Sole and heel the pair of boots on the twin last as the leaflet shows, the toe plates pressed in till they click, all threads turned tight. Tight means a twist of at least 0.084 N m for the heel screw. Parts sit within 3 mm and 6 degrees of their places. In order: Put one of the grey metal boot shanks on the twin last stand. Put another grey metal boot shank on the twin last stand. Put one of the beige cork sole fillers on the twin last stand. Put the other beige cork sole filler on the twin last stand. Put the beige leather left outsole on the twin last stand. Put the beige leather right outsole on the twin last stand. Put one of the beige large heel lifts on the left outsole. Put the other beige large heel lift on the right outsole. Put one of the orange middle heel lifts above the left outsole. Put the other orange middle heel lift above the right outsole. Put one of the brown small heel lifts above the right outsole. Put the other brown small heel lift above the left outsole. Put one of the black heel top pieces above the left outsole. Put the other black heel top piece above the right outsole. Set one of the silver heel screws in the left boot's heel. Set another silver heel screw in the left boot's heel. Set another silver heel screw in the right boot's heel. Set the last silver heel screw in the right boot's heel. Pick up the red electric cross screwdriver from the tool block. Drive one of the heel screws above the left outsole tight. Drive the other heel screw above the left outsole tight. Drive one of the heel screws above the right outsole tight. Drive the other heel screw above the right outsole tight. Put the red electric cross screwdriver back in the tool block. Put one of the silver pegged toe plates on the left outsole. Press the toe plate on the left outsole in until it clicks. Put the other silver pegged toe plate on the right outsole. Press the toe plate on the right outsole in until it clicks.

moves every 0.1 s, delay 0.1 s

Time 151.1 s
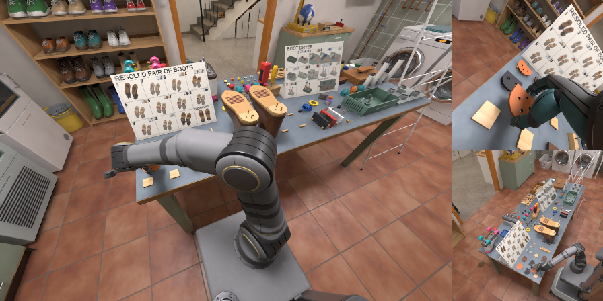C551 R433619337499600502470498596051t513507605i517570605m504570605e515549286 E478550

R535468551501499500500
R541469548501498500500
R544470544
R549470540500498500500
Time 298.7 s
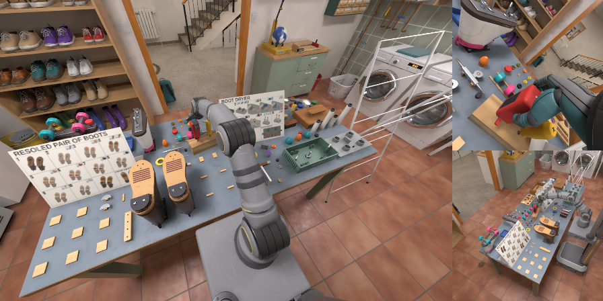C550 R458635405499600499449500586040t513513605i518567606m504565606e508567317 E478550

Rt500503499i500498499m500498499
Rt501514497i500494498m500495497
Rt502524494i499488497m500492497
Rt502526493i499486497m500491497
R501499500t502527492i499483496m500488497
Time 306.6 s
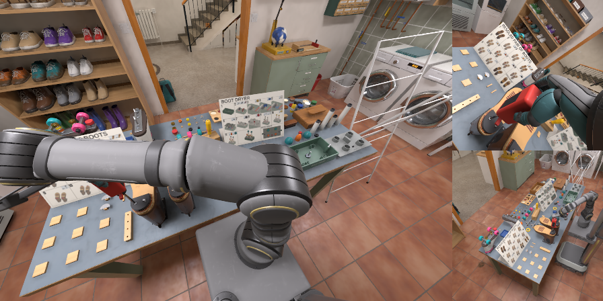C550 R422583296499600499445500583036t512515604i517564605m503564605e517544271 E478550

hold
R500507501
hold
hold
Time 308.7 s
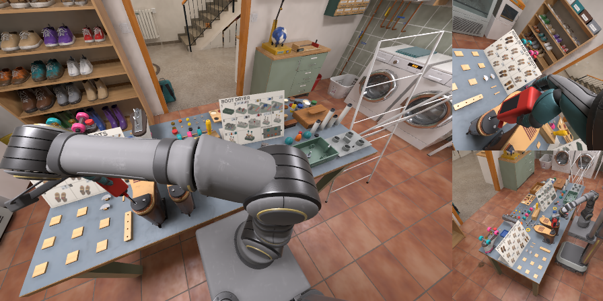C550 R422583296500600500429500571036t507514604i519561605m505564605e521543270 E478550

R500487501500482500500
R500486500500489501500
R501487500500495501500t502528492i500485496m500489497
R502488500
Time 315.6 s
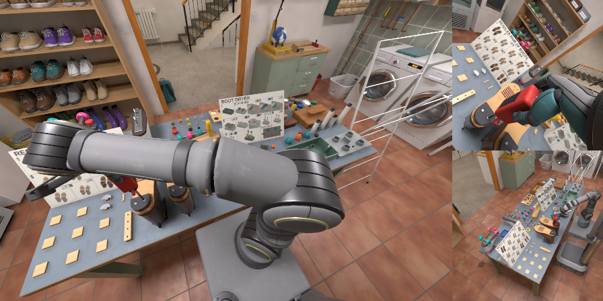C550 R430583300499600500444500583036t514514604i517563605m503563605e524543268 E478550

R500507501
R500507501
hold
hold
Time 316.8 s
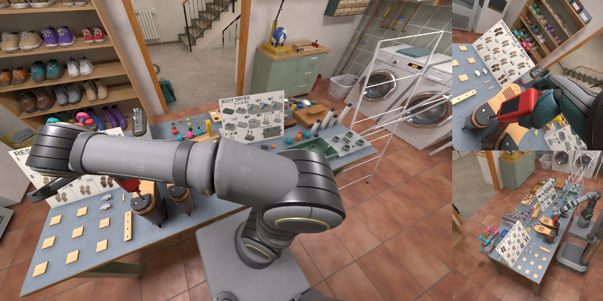C550 R430584299499600500443499582036t501514603i518559604m506565605e525543268 E478550

hold
hold
R501503502
R501500502499502499500
R500499502499496499500
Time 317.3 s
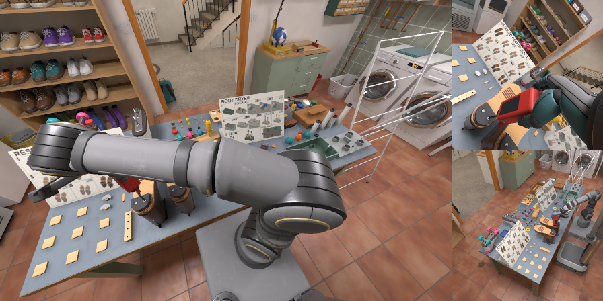C550 R430584299499600500442499582036t503514603i518560605m506565605e525543268 E478550

R500498502500488499500
R500497502500482500500
R499496502500480500500t520531491i498488497m497487497
R499491502500481500500
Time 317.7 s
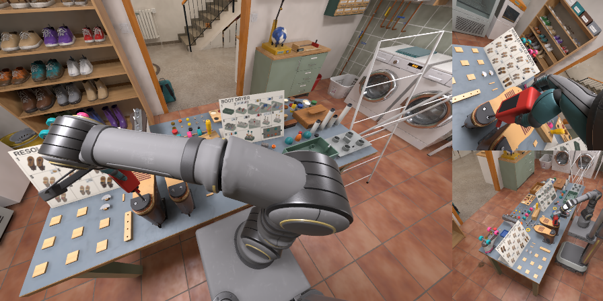C550 R430583299500600500427500568037t510513604i518561605m504564605e527543267 E478550

R499487502500483500500
R500486502500489500500t514531490m500489497
R501487501500495501500t501529492i500485496m501489497
hold
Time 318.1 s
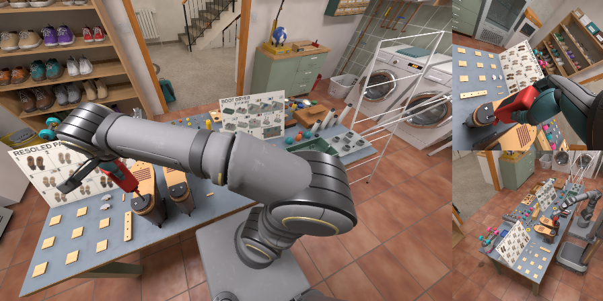C550 R428585303501600500416501554036t517514605i517562606m502563606e527546270 E478550

hold
hold
hold
hold
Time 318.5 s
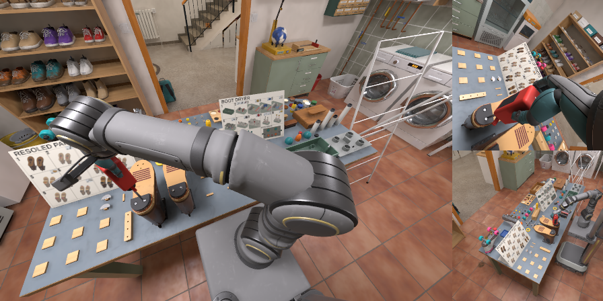C550 R429580300499600500416499555036t516514605i517563605m503563606e528543268 E478550

R501501501
R501502501
hold
hold
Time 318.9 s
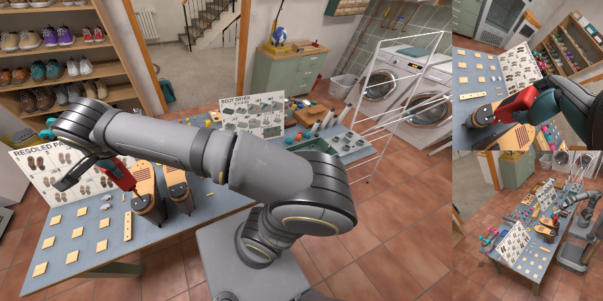C550 R429581300500600500416500555036t516514605i517563605m503563606e528543268 E478550

hold
R508498503500504500500
R516497506500509499500
R526496509500514499500
R531496512501517499500
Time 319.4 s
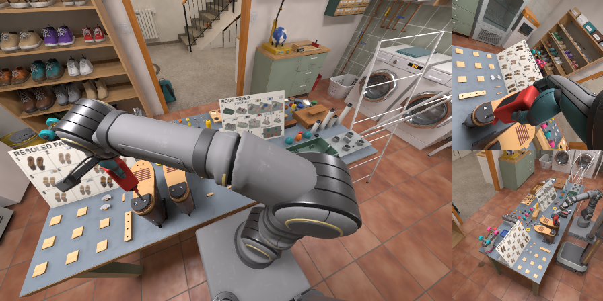C550 R433580301500600500420500560036t516514605i517563605m503563606e531543266 E478550

R534497513501519500500t501528492
R534497513501520500500
R531497511501518500500
R527498510501514499500
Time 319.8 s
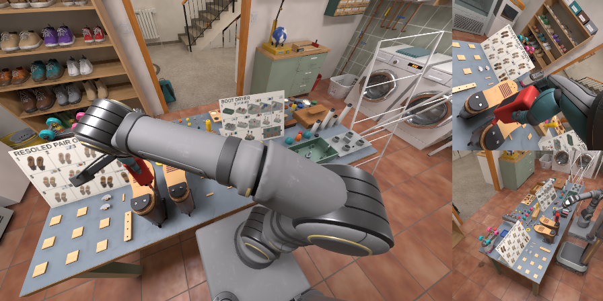C550 R444580305500600501436499577036t516514605i517563605m503563606e538544261 E478550

R524499509501509499500
R521501508
R514500506
hold
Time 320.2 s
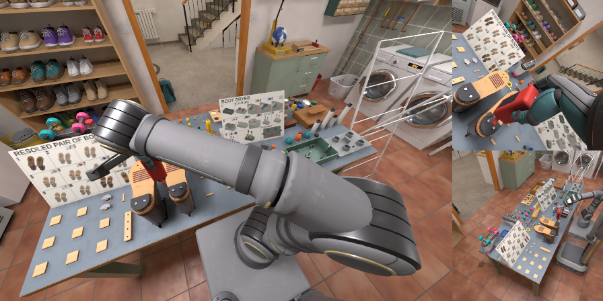C550 R452580308501600502445499583036t516514605i517563605m503563606e542546259 E478550

hold
hold
hold
hold
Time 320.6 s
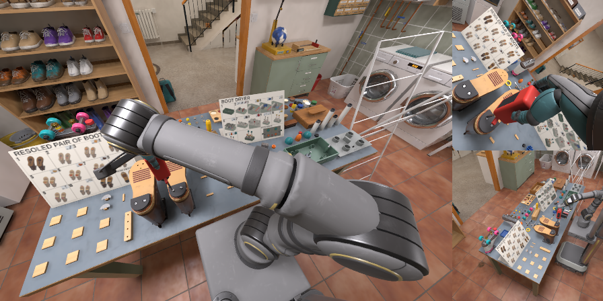C550 R453580308501600502445499583036t516514605i517563605m503563606e542546258 E478550

R500498501
R500497501
hold
hold
hold
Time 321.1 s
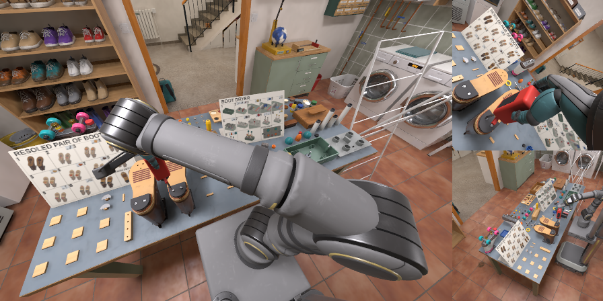C550 R453579308501600502445499583036t516514605i517563605m503563606e541546259 E478550

hold
Rt502528492
hold
hold
R502500503
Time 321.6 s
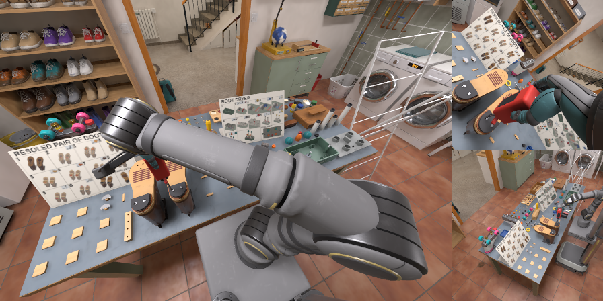C550 R453579308501600502445499583036t518514605i517563605m503563606e541546259 E478550

R503501505
R503503505
R502503503
R501502501
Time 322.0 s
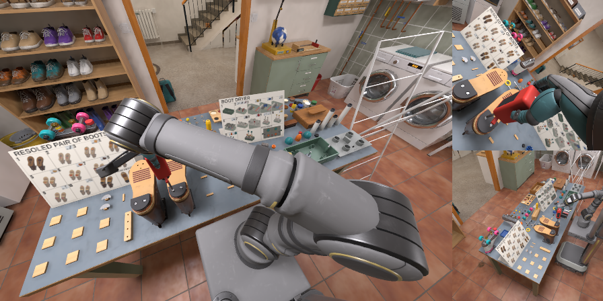C550 R454581309501600502445499583036t518514605i517563605m503563606e542546258 E478550

hold
hold
R500501501
R500502501
R500503501
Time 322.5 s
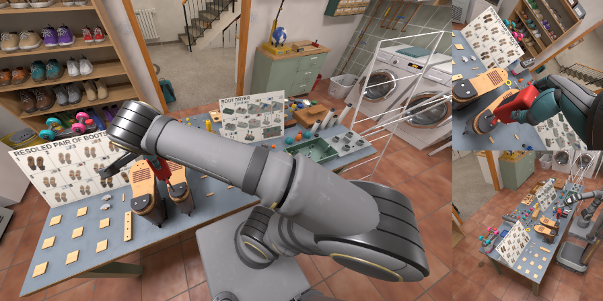C550 R453581309501600502445499583036t518514605i517563605m503563606e542546258 E478550

R501504501
R501505501t499528492
hold
R500506501
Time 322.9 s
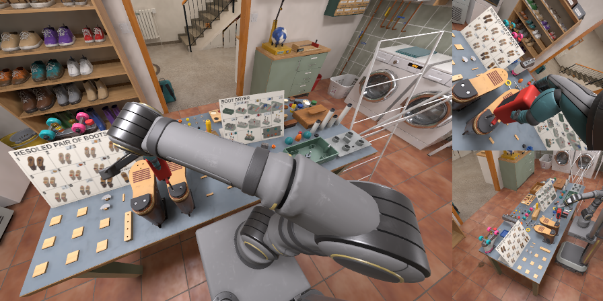C550 R453582309501600502445498583036t517514605i517563605m503563606e542546258 E478550

hold
R500506502
R500507502
hold
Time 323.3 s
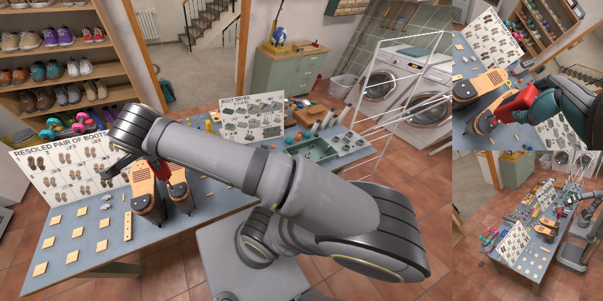C550 R453582309501600502445498583036t517514605i517563605m503563606e542546258 E478550

hold
R501507501
hold
R501507501
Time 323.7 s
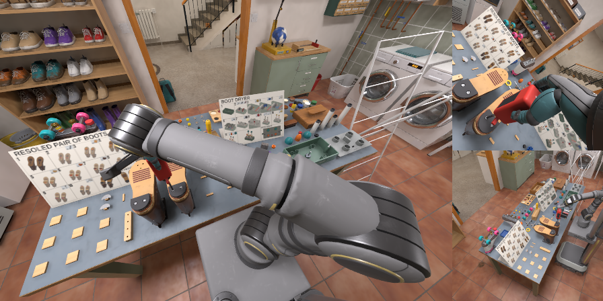C550 R453582309501600502445498583036t517514605i517563605m503563606e542546258 E478550

R500507502
hold
R500507502
R500508501
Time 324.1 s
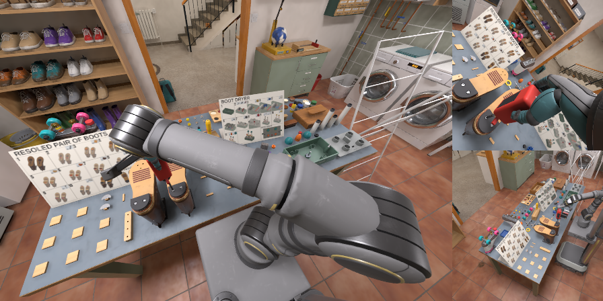C550 R453582309501600502445498583036t517514605i517563605m503563606e542546258 E478550

hold
hold
R500507502
R500507502
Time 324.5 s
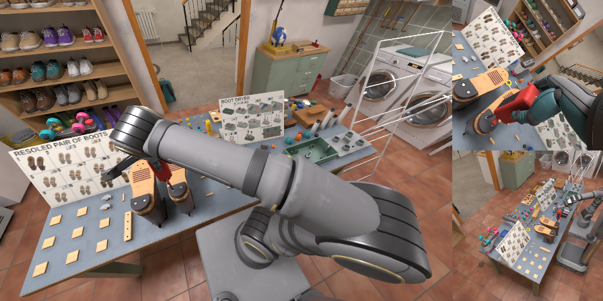C550 R453583309501600502445498583036t517514605i517563605m503563606e542546258 E478550

R500507502
hold
hold
hold
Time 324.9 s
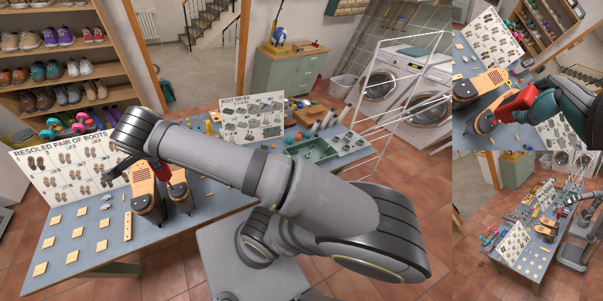C550 R453583309501600502445498583036t517514605i517563605m503563606e542546258 E478550

hold
R500506501
hold
hold
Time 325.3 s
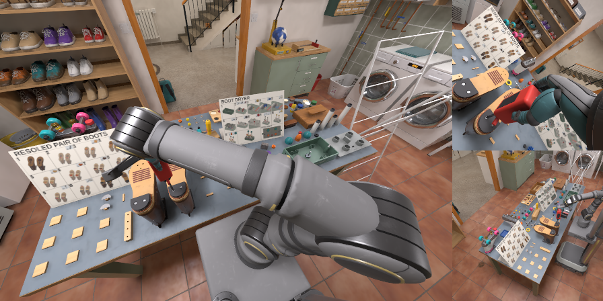C550 R453583309501600502444498583037t511514604i518562605m503565606e542546258 E478550

hold
Rt515529492i499488497m499486496
Rt521530492
Rt522531491
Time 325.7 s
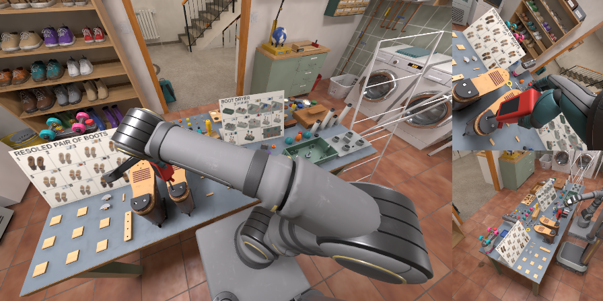C550 R453583309500600503443498582036t502513603i518559605m505565606e542546258 E478550

Rt523531491
R501502502
R501500502499501499500
R501499503499495499500
R500498503499488500500
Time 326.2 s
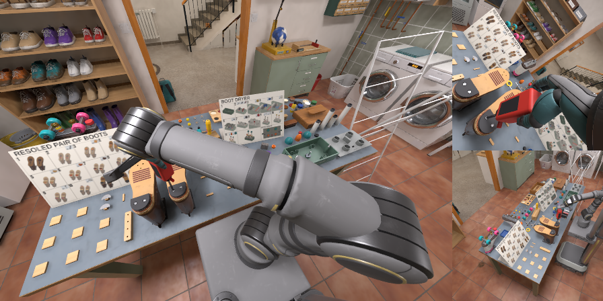C550 R453583309501600503442498581037t504513604i519560605m505565606e543546258 E478550

R500497503499483500500
R499496502499481500500
R499491502500481500500
R499487501500482500500t515531491i498487497m499488497
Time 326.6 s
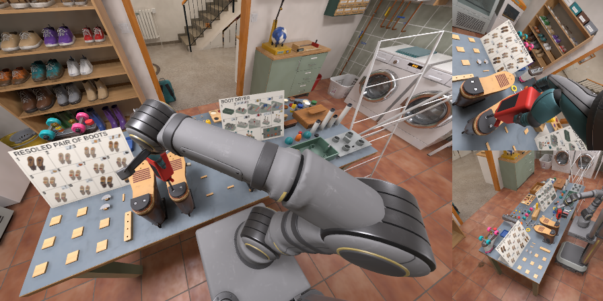C550 R453583309501600502425499566037t513513605i518561605m503564606e545546260 E478550

R499486502500488500500
Rt499529492i499485496m501489497
hold
hold
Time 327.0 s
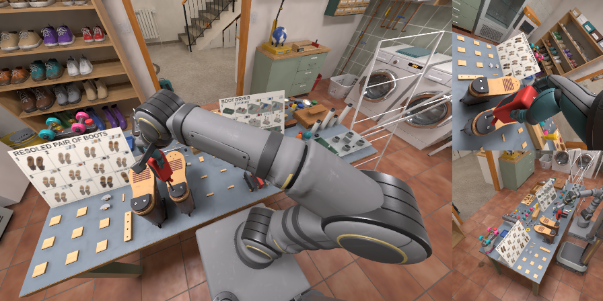C550 R451584312500600502416499554036t518514605i517563605m503563606e544549264 E478550

R502499500
R501501501500502500500
R503500501500506500500
R506499502500511500500e502501497
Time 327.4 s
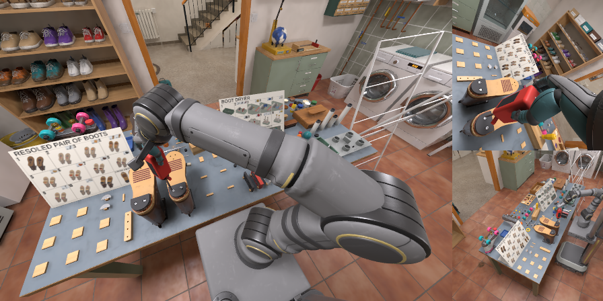C550 R453580309500600502417499556036t517514605i517563605m503564606e546546262 E478550

R508498502500516499500
R510498503501520499500
R511498503501522499500t500528492
R511499503501521499500
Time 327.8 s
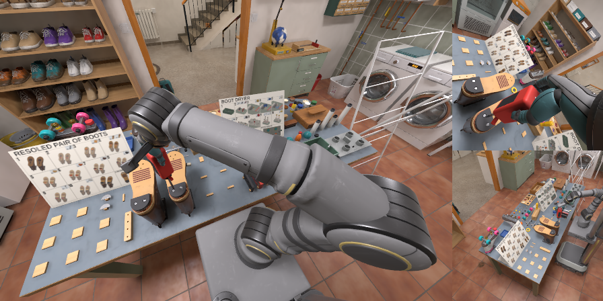C550 R456579310501600503430499571036t517514605i517563605m503564606e546547259 E478550

R510500503501516499500
R510502503501511499500
hold
R504500502500502500500t501528492
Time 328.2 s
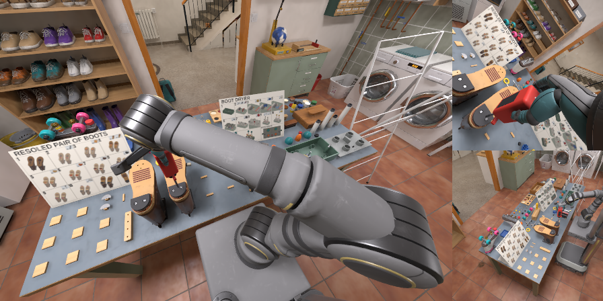C550 R459580311503600504445499583036t517514605i517563605m503564606e545547257 E478550

hold
hold
hold
hold
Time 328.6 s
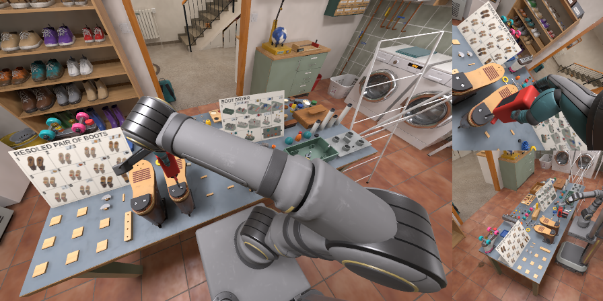C550 R460580311503600504445499584036t518514605i517563605m503563606e546547257 E478550

hold
R503499503
R504500504
R504502504
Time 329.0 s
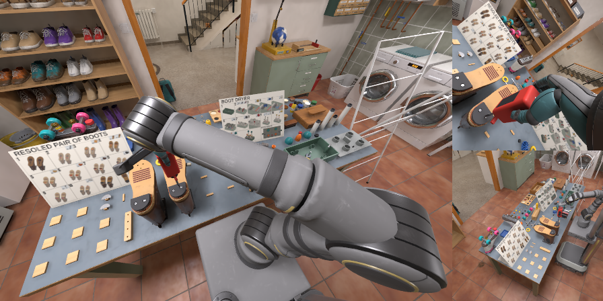C550 R460580311503600504445498584036t518514605i517563605m503563606e546547256 E478550

R502503503
Rt501528492m500489496
hold
hold
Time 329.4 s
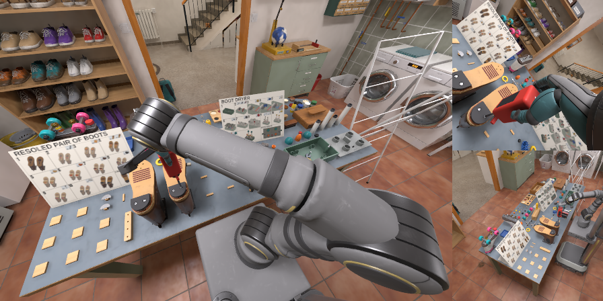C550 R461581312503600504445499584036t519514605i517563605m503563606e546547256 E478550

R501501501
R501503501
R501504501
R500505501
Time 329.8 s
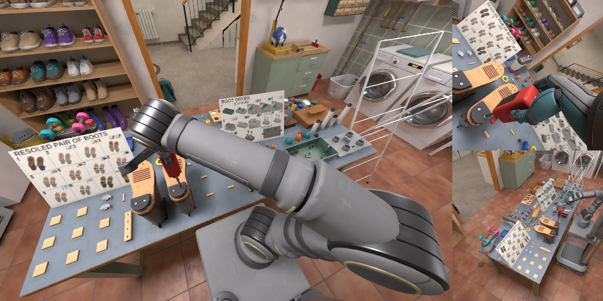C550 R461581312503600504445498584036t519514605i517563605m503563605e546547256 E478550

hold
R500506501
R500506502
R500507502
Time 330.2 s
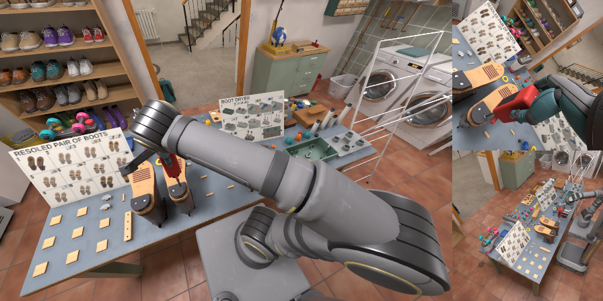C550 R461582312502600504445498584036t519515605i517563605m503563605e546547256 E478550

R500507502
hold
R500507501
R500508502
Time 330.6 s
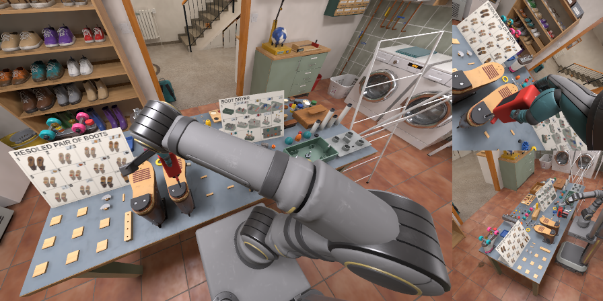C550 R461582312502600504445498584036t519515605i517563605m503563605e546547256 E478550

hold
R500508502
hold
R500508501
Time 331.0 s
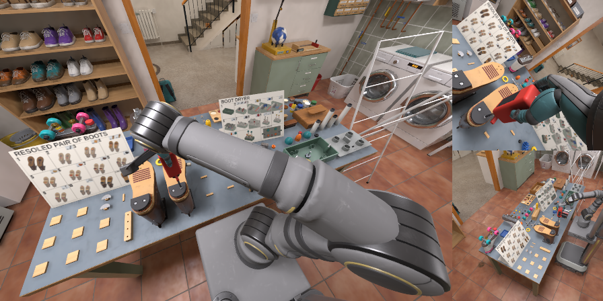C550 R461582312502600504445498584036t519515605i517563605m503563605e546547256 E478550

hold
R500508501
hold
hold
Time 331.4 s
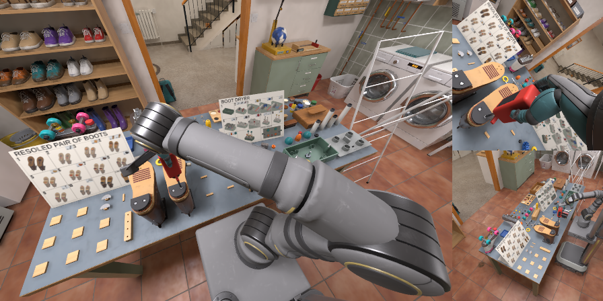C550 R460583312502600504445498584036t519515605i517563605m503563605e546547256 E478550

R500508502
hold
Rt498527492m501490498
R501508501
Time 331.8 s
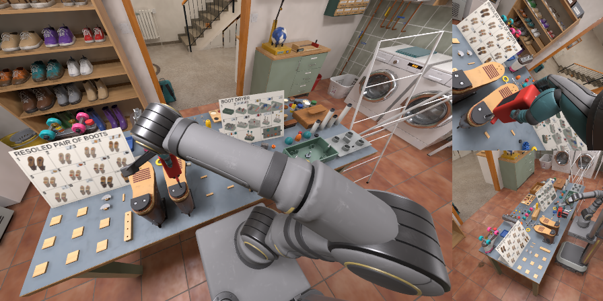C550 R460583312502600504445498584036t519515605i517563605m503563605e546547256 E478550

hold
hold
hold
Rt511529492i499487497m499486497
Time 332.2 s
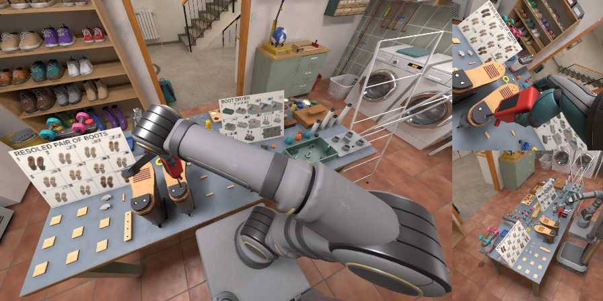C550 R460583312502600504444498583037t503513603i518560604m505566606e547548256 E478550

Rt519530492m498485496
Rt521531491
hold
hold
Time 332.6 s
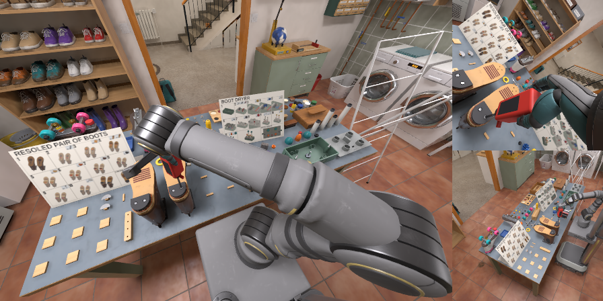C550 R461583312502600505443497582037t505513604i518560604m505566606e547548256 E478550

R501503502
R501500502499502499500
R500499502499495499500
R500498502499488499500t520531491m497485496
R500497502499482500500
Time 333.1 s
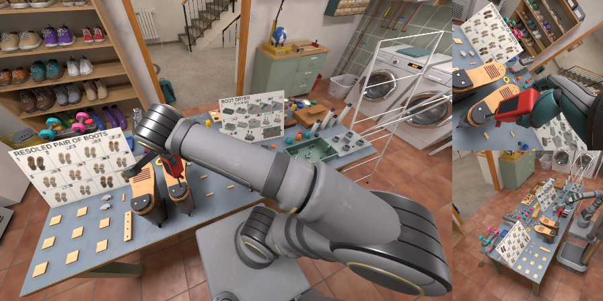C550 R461583312502600505439498579037t507513604i518560605m504565606e548548257 E478550

R499496502499481500500t518531491i498488497m498487497
R499492502500481500500
R499488501500483500500t514531490m500490497
R499487501500488500500
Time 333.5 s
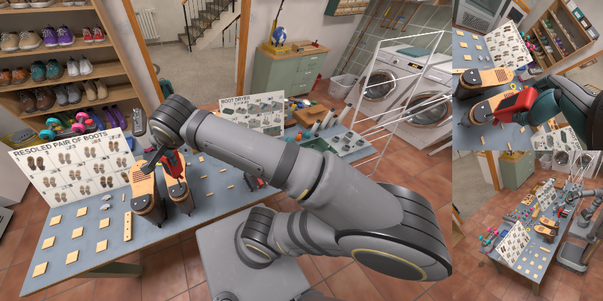C550 R460583312502600504421499562037t516513605i517561605m502563606e551548260 E478550

Rt498529491i500485496m502489496
hold
hold
hold
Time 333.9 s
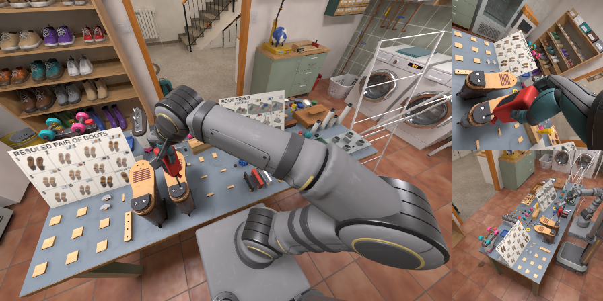C550 R459583314501600505417498555036t517514604i517563605m503564606e549551263 E478550

Rt500528492
hold
R501501501
R501501501
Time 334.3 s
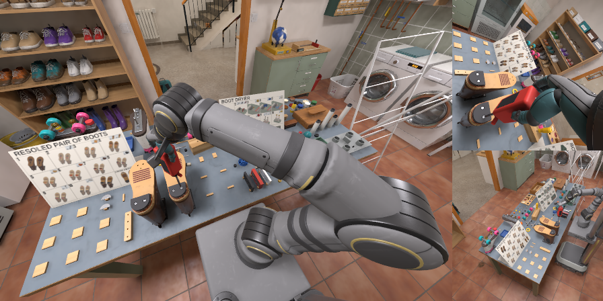C550 R460580312501600504417499556036t517514604i517563605m503564606e551548261 E478550

hold
hold
Rt502528492
hold
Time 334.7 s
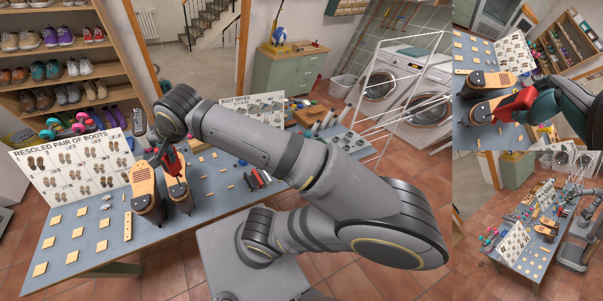C550 R460580312501600504417499556036t517514604i517563605m503564606e551548261 E478550

hold
R500496508500501500500
R500494518500503500500
R500495535500505500500
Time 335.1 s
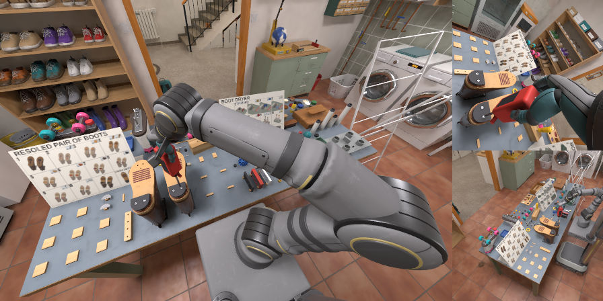C550 R460579314502600504418499557036t519514604i517563605m503563605e549547261 E478550

R500499549500507500500
R499503560500508500500
R499506564501508500500
R499508564501508500500
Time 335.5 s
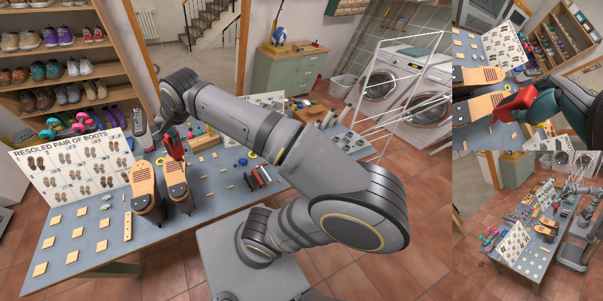C550 R460580333502600504423499564036t519514604i517563605m503563605e540544266 E478550

R500509563501509500500
R500511559501509500500
R499515556501508500500
R500521554501507500500
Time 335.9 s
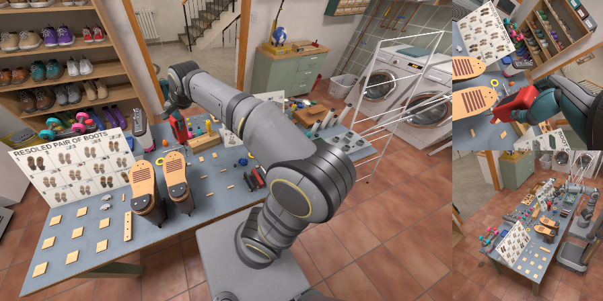C550 R459584354503600504430499571036t519514604i517563605m503563605e527543274 E478550

R499525556501507500500
R500528557501508500500
R499529558501508500500
R500529558501508500500
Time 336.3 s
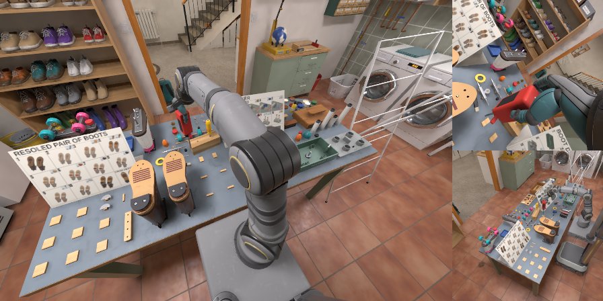C550 R459595376504600504438499578036t519514604i517563605m503563605e513546285 E478550

R500528558501508500500e466524538
R500528557501508500500
R499528556501508500500
R500527550501507501500
